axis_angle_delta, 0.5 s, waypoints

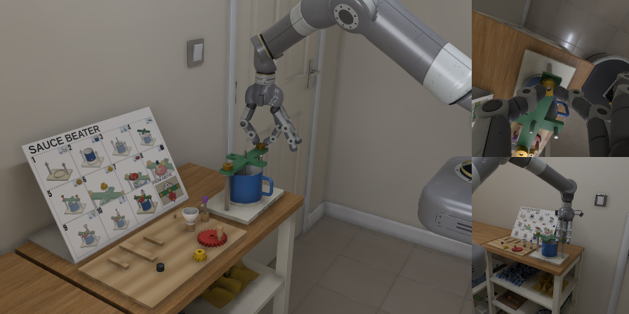R 693 -84 177, 1 0 -100, -92 -39 0, 10, tips 0 -19 173, 30 106 171, 0 14 175, -30 100 174. Camera -41 1059 669, 54 -75 -38, -80 -60 3

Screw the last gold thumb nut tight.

position: 0.0 0.2 -0.5; rotation: 0.00 0.01 -1.00 37.8; gripper: 0.0; thumb: 0.0 0.1 0.0; index: 0.0 0.1 -0.1; middle: 0.0 -0.4 -0.2; ring: 0.0 0.3 -0.1
